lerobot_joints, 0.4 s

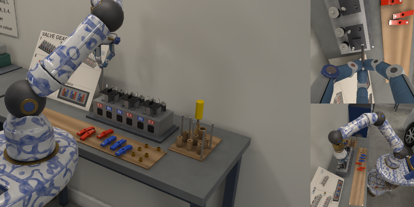R joints 31 50 78 86 -49 84 -92, 541 114 235, 0 -1 -100, -76 65 -1, 2, tips 0 -8 146, 8 5 146, -8 5 146. Torso joints 554. Base. Camera -567 -798 737, 78 46 -43, 52 -85 4
{"j1.pos": 31.0, "j2.pos": 50.0, "j3.pos": 78.1, "j4.pos": 85.7, "j5.pos": -49.5, "j6.pos": 84.3, "j7.pos": -91.7, "grip.pos": 2, "thumb_x.pos": 0.0, "thumb_y.pos": -7.7, "thumb_z.pos": 146.3, "index_x.pos": 8.4, "index_y.pos": 5.4, "index_z.pos": 146.1, "middle_x.pos": -8.3, "middle_y.pos": 4.8, "middle_z.pos": 145.9, "t1.pos": 553.5, "forward.pos": 0.0, "left.pos": 0.0, "turn_left.pos": 0.0}

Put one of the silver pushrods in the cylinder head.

{"j1.pos": 31.0, "j2.pos": 50.7, "j3.pos": 77.3, "j4.pos": 87.0, "j5.pos": -50.1, "j6.pos": 82.7, "j7.pos": -91.2, "grip.pos": 0, "thumb_x.pos": 0.0, "thumb_y.pos": 2.0, "thumb_z.pos": 141.3, "index_x.pos": -4.4, "index_y.pos": -2.4, "index_z.pos": 138.3, "middle_x.pos": 3.6, "middle_y.pos": -2.0, "middle_z.pos": 138.9, "t1.pos": 553.5, "forward.pos": 0.2, "left.pos": 0.0, "turn_left.pos": 0.0}
